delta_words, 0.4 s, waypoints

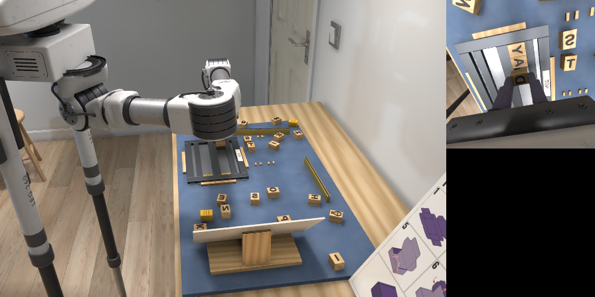R -25 609 1111, 0 100 0, 99 0 16, 29. Base. Camera 677, -1 50 86, 100 3 0

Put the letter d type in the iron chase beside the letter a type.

R right 3 down 11 near 3 cw 2 close 6 B500500500
